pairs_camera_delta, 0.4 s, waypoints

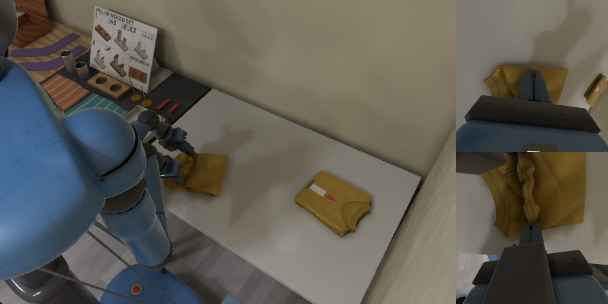R -180 100 1361, 36 41 84, 93 -6 -37, 5. L -150 -6 1452, 56 46 68, 82 -22 -53, 7. Base. Camera 1129, -6 -66 -75

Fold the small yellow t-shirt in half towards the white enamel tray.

R: position x=-4 y=+4 z=+7 rotation rx=-0.4 ry=+0.1 rz=-0.1 grip=-5 | L: position x=-5 y=+5 z=+7 rotation rx=+0.2 ry=+0.4 rz=-0.3 | base forward=+0 left=+0 turn_left=+0.0
